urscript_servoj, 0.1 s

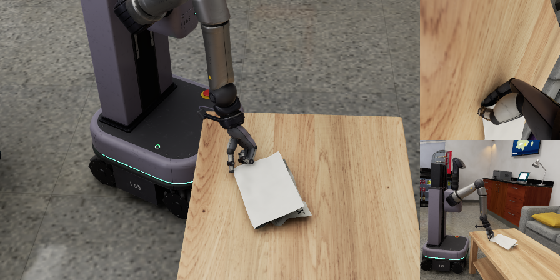R joints 132 5 -10 123 13 24 -93, 439 -289 445, 18 -75 -63, 57 61 -56, 5, tips 13 26 104, 14 49 104, 5 38 60, -8 34 54. Torso joints 366. Camera 1109 -1379 1699, -42 61 -67, 85 53 -5
servoj([2.2967, 0.0862, -0.1661, 2.1545, 0.2257, 0.4173, -1.6280])
rq_move(240)
set_thumb([0.013, 0.026, 0.104])
set_index([0.014, 0.049, 0.104])
set_middle([0.005, 0.038, 0.060])
set_ring([-0.008, 0.034, 0.054])
set_torso([0.366])

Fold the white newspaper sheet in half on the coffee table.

servoj([2.2940, 0.0868, -0.1660, 2.1525, 0.2254, 0.4164, -1.6280])
rq_move(213)
set_thumb([0.013, 0.023, 0.104])
set_index([0.013, 0.060, 0.105])
set_middle([0.005, 0.038, 0.061])
set_ring([-0.008, 0.034, 0.056])
